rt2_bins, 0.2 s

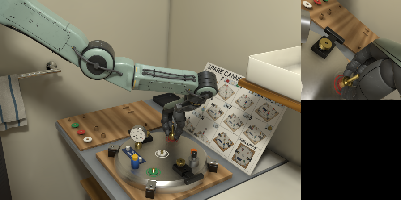R 313 -544 81, 1 -1 -100, 74 67 0, 15, tips 20 38 148, 31 75 150, 7 69 149, -14 52 67. Base. Camera -764 -607 696, 90 13 -41, 15 -99 3

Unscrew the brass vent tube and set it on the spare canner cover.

0 128 128 128 129 128 122 222 127 115 132 129 135 130 128 132 129 128 128 128 128 128 128
